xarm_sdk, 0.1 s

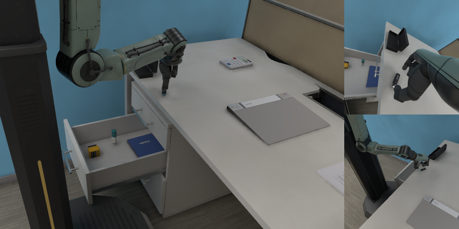R 399 201 795, 1 2 -100, 46 89 2, 38, tips 20 17 139, 20 96 140, 8 53 89, -13 48 80. Camera -138 -796 1394, 42 72 -55, 88 -46 7
arm.set_servo_cartesian([399.1, 201.1, 795.0, 178.8, -0.1, 152.4])
arm.set_gripper_position(283)
arm.move_thumb(20.2, 16.7, 139.0)
arm.move_index(20.0, 95.7, 140.3)
arm.move_middle(8.1, 52.6, 89.5)
arm.move_ring(-13.3, 48.3, 80.0)

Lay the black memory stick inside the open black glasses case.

arm.set_servo_cartesian([401.8, 201.2, 779.9, 179.0, 0.0, 152.1])
arm.set_gripper_position(286)
arm.move_thumb(20.1, 16.4, 139.0)
arm.move_index(19.9, 95.9, 140.3)
arm.move_middle(8.1, 52.6, 89.4)
arm.move_ring(-13.2, 48.3, 80.1)
